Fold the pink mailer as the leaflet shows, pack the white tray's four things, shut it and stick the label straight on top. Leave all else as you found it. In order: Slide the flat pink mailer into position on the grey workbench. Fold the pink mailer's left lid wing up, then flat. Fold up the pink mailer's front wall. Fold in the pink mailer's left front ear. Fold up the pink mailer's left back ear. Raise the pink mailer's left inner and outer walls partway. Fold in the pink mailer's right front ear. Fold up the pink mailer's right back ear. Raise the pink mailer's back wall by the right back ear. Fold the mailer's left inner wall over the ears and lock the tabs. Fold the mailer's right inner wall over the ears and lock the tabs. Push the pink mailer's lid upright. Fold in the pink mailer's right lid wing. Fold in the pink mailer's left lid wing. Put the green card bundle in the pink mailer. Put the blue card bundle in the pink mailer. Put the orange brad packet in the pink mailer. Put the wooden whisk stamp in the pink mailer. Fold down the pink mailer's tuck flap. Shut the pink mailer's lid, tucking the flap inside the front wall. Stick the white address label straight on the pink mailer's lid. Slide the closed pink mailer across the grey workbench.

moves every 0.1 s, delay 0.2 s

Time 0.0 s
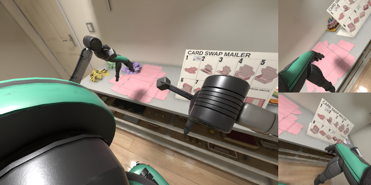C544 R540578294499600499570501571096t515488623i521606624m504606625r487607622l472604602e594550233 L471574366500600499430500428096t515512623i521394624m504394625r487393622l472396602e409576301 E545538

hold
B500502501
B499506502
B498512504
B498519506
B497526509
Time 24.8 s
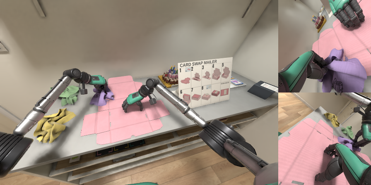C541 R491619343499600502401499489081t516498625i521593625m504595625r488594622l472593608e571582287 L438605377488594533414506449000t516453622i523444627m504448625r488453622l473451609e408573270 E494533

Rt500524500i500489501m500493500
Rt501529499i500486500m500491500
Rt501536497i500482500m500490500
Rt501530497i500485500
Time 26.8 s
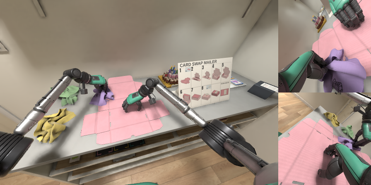C541 R491619343500600501400500491063t514514625i521591625m504592625r488594622l472593608e571582287 L438605377488594533414507449000t515453622i523444627m504449625r488453622l473451609e408573271 E494533

hold
R506504500t501501500i500486500m500489501r500482500l500485502 L501505501
R505493500t502515498i500479499m500485500l500484502 L501510502
R503480501499501501500t503533492i500472497m500482498l500488500 L501512501
R498471502500503502500t504540486i500476495m500484497r500495500 L501511500
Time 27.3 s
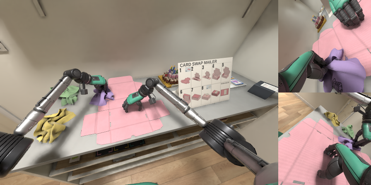C541 R492618342501600500400501491050t515517625i521579625m504584625r488580622l472580610e571581286 L438607377488594533414506449000t515453622i523444627m504449625r488453622l473451609e408574270 E494533

R491475507501508503500t503532486i499479494m500485497r500493500l500494500 L500511499
R485485513502514504500t502518492i499485496m500487498r500490500l500490500 L500511499
R482492517502517505500t497478510i500506504m500502503r500497500l500496500 L500508500
R482496519502518506500t498481510i501504503m500501503r500495500l500495500 Lt505470482i496529487m501511494
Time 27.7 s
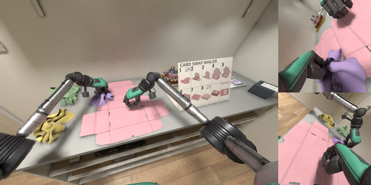C541 R489608345497600502400497502000t517552614i520559622m504564622r488570622l472572609e570580288 L438611377488594533414506449000t515453622i523444627m504449625r488453622l473451609e409575270 E494533

R481497519503519506500t498486507i501501502m500499502r500495500l500495500 Lt504477488i496524490m501509496
R481497518503519506500t499499502i500497500 Lt503484493i497520492m502507497
R481497517503519506500t500503500i500496500m500496500r500494500l500494500 L500500499t503487494i497519493m503506497
R481497518503519506500t500503500i500496500m500496500r500495500l500494500
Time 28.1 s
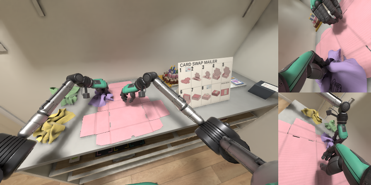C541 R481607353490599506405489528012t515535624i521560625m504564625r488564622l472566609e566581288 L438612377488594533414506449000t515454622i523444627m503449626r488453622l473451609e409575269 E494533

R480497518503519505500t500503500i500496500m500496500r500494500l500494500
R480497518503518505500t500503500i500495500m500496500r500494500l501494500 Lt502486494
R480497518503518506500t500503500i500495500m500496500r500494500l501494500 Lm500506497
R481497518503519506500t500503500i500495500m500496500r500494500l500495500
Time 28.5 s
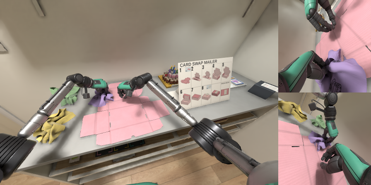C541 R472605361485598512416481551004t515538624i521555625m504559625r488557622l472558609e560582288 L438612377487594533414506449000t515455622i519443627m504449626r488453622l473451609e409575269 E494533

R480498520503519505500t500503500m500495500
R479501522503518505500t500503500m500495500
R480506524503513504500t500503500m500495500
R483511524502509502500t502517493i499490496m500497498
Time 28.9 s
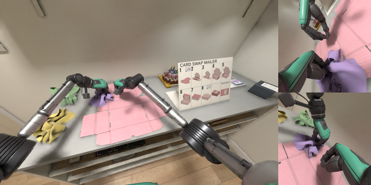C541 R464605369482596520434473570000t515541624i521552626m504553625r488551622l472553609e550582287 L438612377487594533414506449000t515455622i519443627m503449626r488453622l473451609e409575269 E494533

R487515522t504532484i498481492m501493496
R490516518t506540475i498476487m501491494e487485508
R495517511t506537477m501491495e496488508
R498516505t507534478e502492506
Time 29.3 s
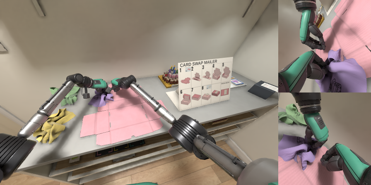C541 R458611378482596522440472575000t514548622i522551626m504551624r488551622l472553609e541577290 L438612377487594533414506449000t515455622i519443627m503449626r488453622l473451609e409575269 E494533

R500516501i497477488e503496503
R501515500t507532479e501499501
R501517500e499501499
R500516500e499500499 L501499500
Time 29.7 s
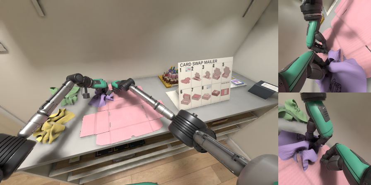C541 R457617379482596523440471575000t514550622i522552626m505551624r488551622l472553609e541575291 L438612377487594533414506449000t515455622i519443627m503449626r488453622l473451609e409575269 E494533

R500511500e500499500 L501495501t503483492i501521492m501506496
L502489501t503479490i501523491m501507495
L503488502t503475487i498525490m501508495
L503487502t503471484i497526488m502509495
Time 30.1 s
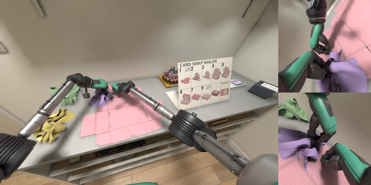C541 R457619380481595524441470574000t514550622i522551626m505551624r488551622l472553609e541575292 L438611377487594533414506449000t516455623i522444627m503450625r488453622l473451609e409575270 E494533

L503486502t505468481i498529486m502510494
L503485502t505465478i496531485m502511493
L502488501m501512493
L502491501
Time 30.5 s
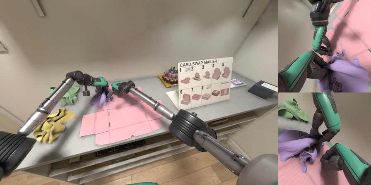C541 R457618380481595524441469574000t514550622i522551626m505551624r488551622l472553609e541575292 L439608377487594533414506449000t517454622i523443627m505449626r488453622l473451609e409574271 E494533

hold
hold
hold
hold
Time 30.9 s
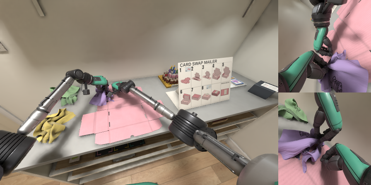C541 R457618380480595524441469574000t514550622i522551626m505551624r488551622l472553609e541575292 L439607378487594533414506449000t518454623i523443627m505449626r488453622l473451609e409574271 E494533

hold
R502514498 L501494500
R502515498 L501493500
L501492500
L501491501
L501491501
L501491500
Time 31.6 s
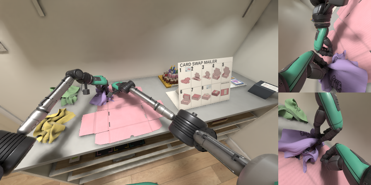C541 R457618380480595524441469574000t514550622i522551626m505551624r488551622l472553609e541575292 L439606377487594533414506449000t518455623i523443627m505449626r487453622l473451609e409573271 E494533

L500491500
L500491500
L501490501
L501490501
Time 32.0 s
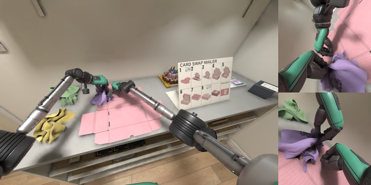C541 R457618380480595524441469574000t514550622i522551626m505551624r488551622l472553609e541575292 L439605377487594533414506449000t518455623i523443627m505449626r487453622l473451609e408573271 E494533

hold
hold
hold
hold
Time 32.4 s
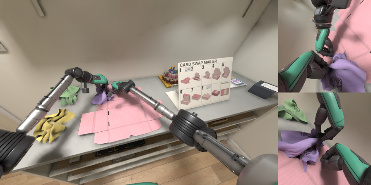C541 R457618380480595524441468574000t514550622i522551626m505551624r488551622l472553609e541575292 L439604378487594533414506449000t518455623i523443627m505449626r487453622l473451609e408573271 E494533

hold
R503520498 L500493500
R503522498 L500492500
R503523497 L501491500
R503524497e497500499 L501490500
R503525497e498499500 L501490501
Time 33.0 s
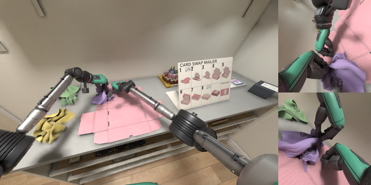C541 R456618381479595525441468574000t514550622i522551626m505551624r488551622l472553609e541575292 L439604378487594533414506449000t518455623i523443628m505449626r487453622l473451609e408573271 E494533

R503526497e497499500 L500489501
R504526497e496501498 L500489501
R504525497e495501497 L500488501t502463477i495532485m500512493
L500489501
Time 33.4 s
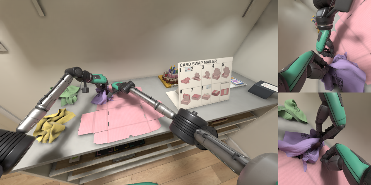C541 R456619381479594525441467574000t514550621i522552626m505551624r488551622l472553609e542574293 L439603377487594533414506449000t519455623i523443628m505452624r487453622l473451609e408572271 E494533

L500488501
hold
hold
hold
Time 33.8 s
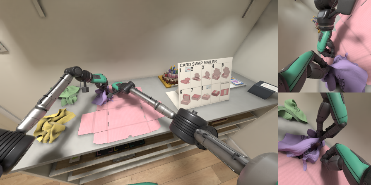C541 R456619381479594525441467574000t514550621i522552626m505552624r488551622l472553609e542574293 L439603378487594533414506449000t521456623i523444627m507454624r488453622l473451609e408572272 E494533

R504526496 L500490501
R504527496 L501488501m498508495
R504528496 L501488501
R504529496 L500487501
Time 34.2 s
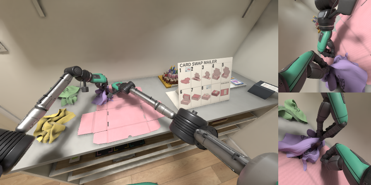C541 R456619381479594525441467574000t514550621i522552626m505552624r488551622l472553609e542574293 L439602378487594533414506449000t521456623i523444627m506455623r488453622l473451609e408572272 E494533

R504530496 L500487501t501462476i495533484m501505498
L500487501
R505531496 L500486501
L500486501m500504497
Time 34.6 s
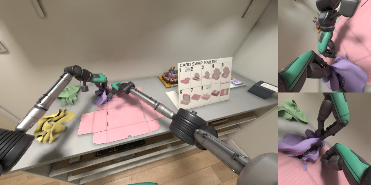C541 R456619381478594526441466574000t514550621i522552626m505552624r488551622l472553609e541574293 L439602378487594533414505449000t521455624i523443627m505459622r487453622l473451609e408572272 E494533

L500485501
L501484502
hold
hold
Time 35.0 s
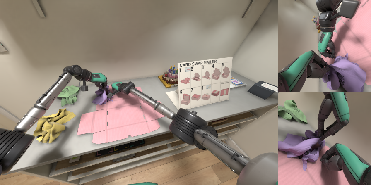C541 R456619381478594526441466574000t514550621i522552626m505552624r488551622l472553609e541574293 L439601377487594532414505449000t521455623i523443628m505460621r487453622l473451609e408572272 E494533

L500486501
hold
hold
L499487503
L499488506502500500500
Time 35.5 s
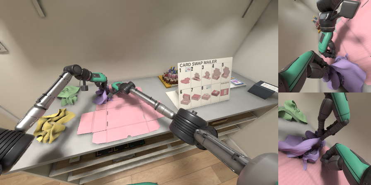C541 R456619381478594526442466574000t514550621i522552626m505552624r488551622l472553609e541574293 L439601377487594532414505449000t521455623i523443628m505460620r487453622l473451609e408572272 E494533

L498489509503500500500
Ri497475487 L498489509503500500500m500502499
L497489509503500500500
L497490510503500501500
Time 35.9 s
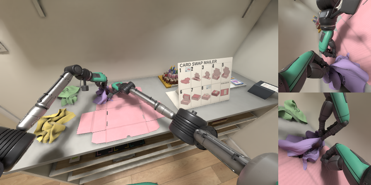C541 R456619381478594526441466574000t514551621i522553626m505553624r488551622l472553609e541574293 L439601380486593534414505450000t521455623i523443628m505461620r487453622l473451609e409571273 E494533

L498482509503499501500
L498483509504499501500
L498486509
L498489510504500500500
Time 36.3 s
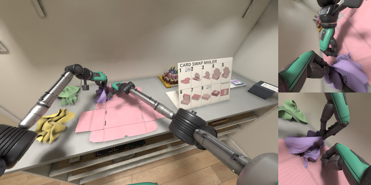C541 R455619382478594527442465573000t514553621i521556627m504554625r488551622l472553609e541573293 L438601382484592537414505450000t522455623i524443628m505460621r487453622l473451609e410570274 E494533

L497489511504500501500
L497491510504500501500
L497492510504499501500
Rt506527481 L497493510504499501500
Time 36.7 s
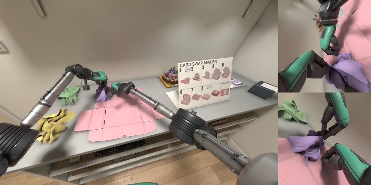C541 R456619382478594527442465573000t514554620i521558627m504555625r488551622l472553609e541573293 L437602385483591539413505450000t522455623i524443628m505460621r487453622l473451609e411570275 E494533

L497494509504500501500
Rt506527481 L497494509504500501500
L496495510504499501500
L496496510504499501500
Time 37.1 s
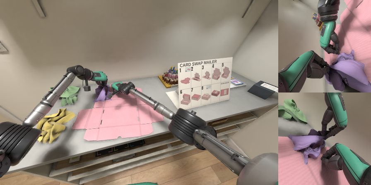C541 R456619382478594527442465573000t514554620i521558628m504555624r488551622l472553609e541574293 L436603387481589542413505451000t522455623i524443628m505460620r487453622l473451609e412570276 E494533

Ri497469485 L496497510504500502500
L496498509504500502500
R506528494495500496500 L496497508
R506528494
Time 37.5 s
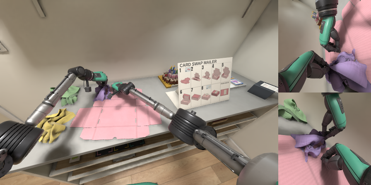C541 R456620382478594527442465573000t514554620i522558627m504555624r488551622l472553609e541574293 L435604390480587545413505451000t522455623i524442628m505460621r487453622l473451609e413570277 E494533

hold
hold
R509528492 L501495502
R513528489 L504495500
R517528487 L508495496
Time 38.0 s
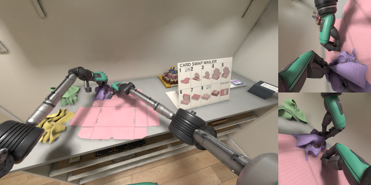C541 R456620382478594527442465573000t515554620i522557627m504555625r488551622l472553609e541574293 L435604390480587545413505451000t522455623i524442628m505460621r487453622l473451609e414570277 E494533

R521528486 L512495493
R524528485 L515496491
R526528484 L516496490e495506493
R527528483 L516497489e495506493
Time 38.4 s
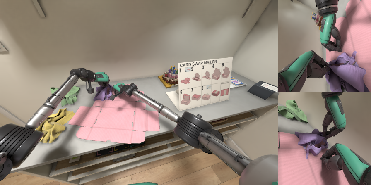C541 R461620378478594527442465573000t515555620i522557627m505555624r488551622l472553609e549578291 L441604387480586546413506451000t522455623i524442628m505460621r487453622l473451609e413572274 E494533

R527528484 L516497489e496506494
R524527486 L514498491e497505495
R521528488 L511500494e498503496
R516528491 L506500496e498502497
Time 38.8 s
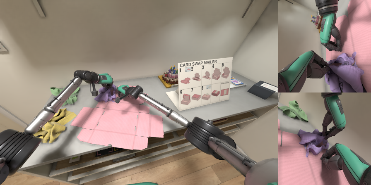C541 R468620373477594527442465573000t515555620i523557627m505555624r488551622l472553609e559582289 L448604382480586546413506451000t522455623i524442628m505460621r487453622l473451609e411575272 E494533

R513527493 L503499498e499501498
Le499500499
hold
hold
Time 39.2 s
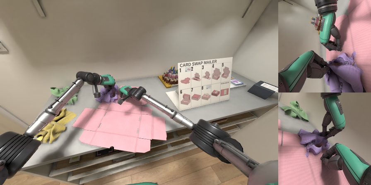C541 R471620372478594527442465573000t515555620i523557627m505555624r488551622l472553609e562583288 L450604381480586546413506451000t522455623i524442628m505460621r487453622l473451609e411576271 E494533

L498498501
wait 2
R507529496 L499497501
R507530497 L499496500
R507531497 L500494500
R506533497 L500493500
R506534497 L500493501
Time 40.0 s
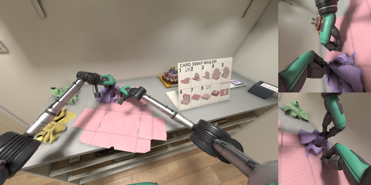C541 R471620372477594527442465573000t515554620i523557627m505554624r488551622l472553609e562583288 L450604381480586546413506451000t522455623i524442628m505460621r487453622l473451609e411576271 E494533

R506535497 L500492501
R505537497 L500491501
R500502502500500500500 L500497501500500500500
Ri496471486
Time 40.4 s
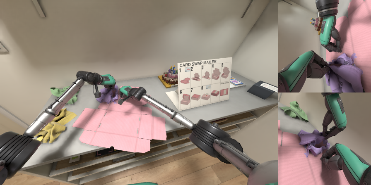C541 R471620372477593527442464573000t515554620i523556627m505554624r488551622l472553609e561583288 L451603380480586546413506451000t522455623i524442628m505460621r487453622l473451609e411576271 E494533

hold
R500509498
hold
hold
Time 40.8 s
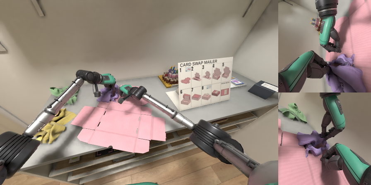C541 R470618372475593528443462573000t514553620i522554626m504553624r488551622l472553609e562583287 L451602379480586546413506451000t521455623i523442628m505461620r487453622l473451609e411575270 E494533

hold
hold
L500499500
hold
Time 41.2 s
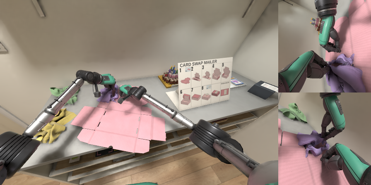C541 R470618372475593528442463573000t514553620i522554626m504553624r488551622l472553609e562583287 L451603379480587546413506451000t521455623i523442628m505461620r487453622l473451609e411576270 E494533

hold
hold
R501510498 L495501501497494495500
R501513498 L490504501495488490500
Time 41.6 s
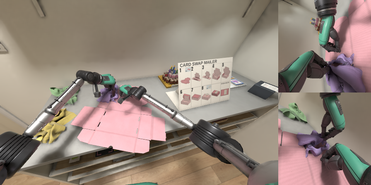C541 R470618372475593528442463573000t514553620i522554626m504553624r488551622l472553609e561583287 L451603380480587546413505451000t521455623i523442628m505461620r487453622l473451609e411576270 E494533

R501514498 L487506502494485488500
R502514499 L486509502494485488500
R502515499 L486509502494485488500
R502516499 L486510502493485488500
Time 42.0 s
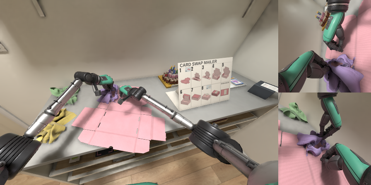C541 R470619373475593528442462573000t514554620i522554626m504553624r488551622l472553609e561583287 L447606380486593535425513435000t521455623i523442628m505461620r487453622l473451609e411577270 E494533

R502518499 L487511502493485488500
R502520499 L487512502493485488500
R502521499 L487513502493485489500
R503523499 L486514502493485489500
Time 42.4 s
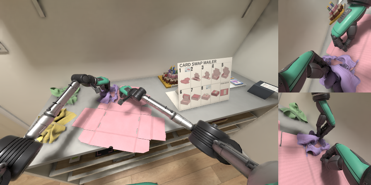C541 R470620373475592529442461572000t514554620i522554626m504553624r488551622l472553609e560584287 L442610380497597524444518419000t521455623i523442628m505460621r487453622l473451609e412579270 E494533

R503525499 L486515501493485489500
R503527499 L487515501494486489500
L490511502496491493500
L493507502498496498500
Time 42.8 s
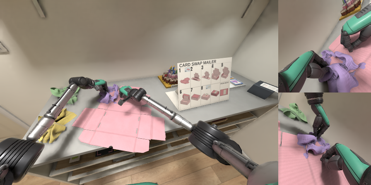C541 R469620374474592530443460572000t514554620i522554626m504553624r488551622l472553609e560584287 L438614380509598516465518408000t520455623i523442628m505460621r487453622l473451609e413580269 E494533

hold
hold
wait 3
L494504503
L492504503
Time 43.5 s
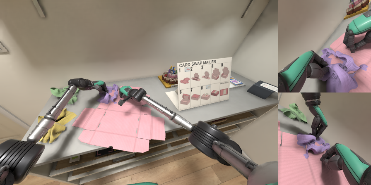C541 R469620374473592530443460572000t514554620i522554626m504553624r488551622l472553609e560584287 L438615380511598515468518407000t520455623i524442628m505460621r487453622l473451609e413581269 E494533

L491504503
L491504503
L491503503
L490503503
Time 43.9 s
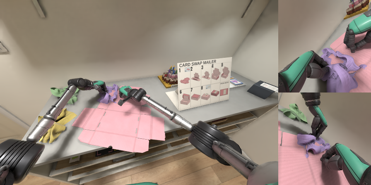C541 R469620373473592530443460571000t514554620i522554627m504554624r488551622l472553609e560584287 L437615380512598515468518407000t521455623i524442628m505460621r487453622l473451609e413580269 E494533

L489503503
L489503503
L489503503
L488503504
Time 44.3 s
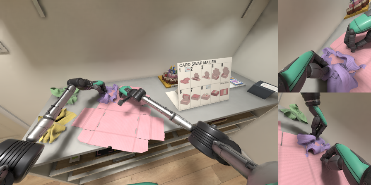C541 R469620373473591530443460571000t514554620i522555627m504554624r488551622l472553609e560584287 L436615380512598515468518407000t521454623i524442628m505461620r487453622l473451609e412580269 E494533

L488503504
L489503503
hold
hold
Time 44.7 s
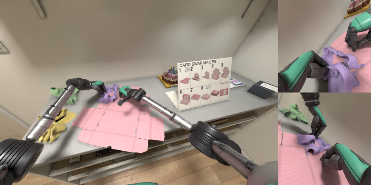C541 R469620373473591530443460571000t514554620i522555627m505554624r488551622l472553609e560584287 L435615381512598515468518407000t519452623i524442628m505462619r487453622l473451609e412580269 E494533

hold
R507527499 L490501503t503466478
R508528499 L489502503
R509529499 L488502503
L487502503
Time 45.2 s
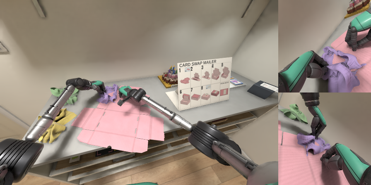C541 R469620373473591530443459571000t514554620i522555627m505554624r488551622l472553609e560584287 L434616381512598515468518407000t518451622i524442628m505462619r487453622l473451609e412580269 E494533

R510530499 L486501504
R511531499 L485501504
R512531500t506526482 L485501504
R512532500 L484501504
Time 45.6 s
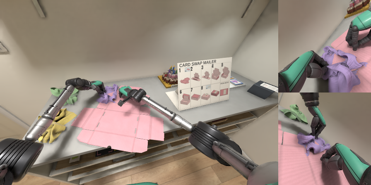C541 R469620373472591531443459571000t514555619i523556627m505556624r488551622l472553609e560584287 L434616381512598515468518407000t518451622i524442628m505462619r487453622l473451609e412580270 E494533

R513533500 L484501504
R513533500 L484502504
R514534500 L484501504
R514535500 L483501504
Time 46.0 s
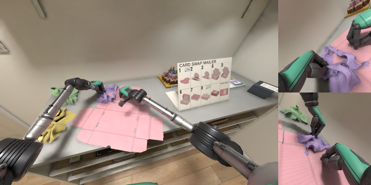C541 R469620373472591531443458570000t515556619i523556627m505557625r488551622l472553609e561585287 L432616381512598515468518407000t518451622i525441628m505462619r487453622l473451609e412579270 E494533

L483501505
L483502505
L482501505
L481501505
